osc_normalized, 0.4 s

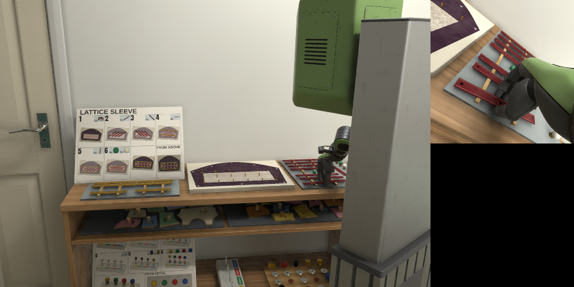R 329 -397 24, 3 -3 -100, 84 -53 4, 15, tips 14 31 125, 24 60 126, 6 62 126, -10 40 63. Base. Camera -458 765 548, 75 -60 -27, -63 -78 0

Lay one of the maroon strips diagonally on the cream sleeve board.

[-0.004, -0.014, 0.130, -0.015, -0.019, -0.002, 0.99, 0.000, 0.000, 0.000, 0.000, 0.000, 0.000, 0.000, 0.000, 0.000, 0.000, 0.000, 0.000, 0.000, 0.000, 0.000]
